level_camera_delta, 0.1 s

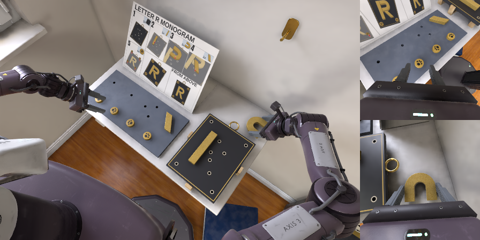R 302 889 402, -40 83 39, 70 -1 72, 82. L -333 834 478, 63 77 7, 10 0 -99, 50. Base. Camera 906, -2 90 44, 100 2 0

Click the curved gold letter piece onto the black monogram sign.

R500495500500500500490 L500500500 B500500500
